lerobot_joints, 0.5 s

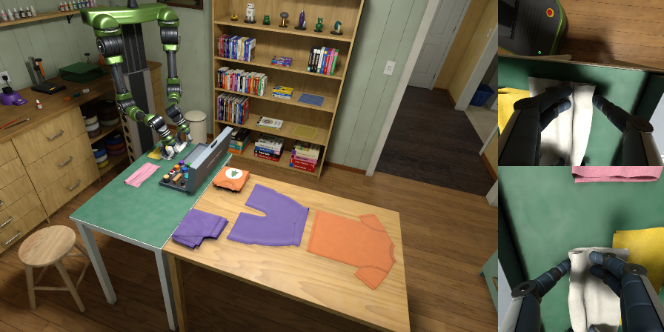R joints 3 2 97 16 -65 153, 537 -221 818, -3 -1 -100, -93 -36 4, 26, tips 0 -23 146, 12 20 147, -12 20 147. L joints -41 12 85 -33 -78 -118, 487 -59 818, -4 -2 -100, 94 33 -4, 30, tips 0 26 145, 12 -21 146, -12 -21 146. Torso joints 658. Base. Camera 1856 -1167 1895, -48 66 -58, 78 62 6
{"right_j1.pos": 3.2, "right_j2.pos": 2.4, "right_j3.pos": 96.9, "right_j4.pos": 16.3, "right_j5.pos": -64.7, "right_j6.pos": 153.2, "right_grip.pos": 21, "right_thumb_x.pos": 0.0, "right_thumb_y.pos": -23.4, "right_thumb_z.pos": 145.8, "right_index_x.pos": 11.5, "right_index_y.pos": 20.1, "right_index_z.pos": 146.6, "right_middle_x.pos": -11.5, "right_middle_y.pos": 20.1, "right_middle_z.pos": 146.5, "left_j1.pos": -40.9, "left_j2.pos": 11.8, "left_j3.pos": 85.1, "left_j4.pos": -32.9, "left_j5.pos": -77.7, "left_j6.pos": -118.2, "left_grip.pos": 24, "left_thumb_x.pos": 0.0, "left_thumb_y.pos": 25.6, "left_thumb_z.pos": 145.3, "left_index_x.pos": 11.5, "left_index_y.pos": -21.0, "left_index_z.pos": 146.3, "left_middle_x.pos": -11.5, "left_middle_y.pos": -21.3, "left_middle_z.pos": 146.3, "t1.pos": 658.2, "forward.pos": 0.0, "left.pos": 0.0, "turn_left.pos": 0.0}

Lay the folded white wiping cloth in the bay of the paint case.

{"right_j1.pos": 3.7, "right_j2.pos": 1.1, "right_j3.pos": 98.0, "right_j4.pos": 16.5, "right_j5.pos": -65.2, "right_j6.pos": 152.7, "right_grip.pos": 3, "right_thumb_x.pos": 0.0, "right_thumb_y.pos": -10.9, "right_thumb_z.pos": 143.1, "right_index_x.pos": 11.5, "right_index_y.pos": 11.2, "right_index_z.pos": 144.6, "right_middle_x.pos": -11.5, "right_middle_y.pos": 11.1, "right_middle_z.pos": 144.5, "left_j1.pos": -41.9, "left_j2.pos": 11.1, "left_j3.pos": 85.8, "left_j4.pos": -32.9, "left_j5.pos": -78.5, "left_j6.pos": -117.5, "left_grip.pos": 7, "left_thumb_x.pos": 0.0, "left_thumb_y.pos": 11.2, "left_thumb_z.pos": 141.5, "left_index_x.pos": 11.5, "left_index_y.pos": -10.5, "left_index_z.pos": 143.3, "left_middle_x.pos": -11.5, "left_middle_y.pos": -9.9, "left_middle_z.pos": 143.3, "t1.pos": 658.0, "forward.pos": -0.1, "left.pos": 0.0, "turn_left.pos": 0.0}
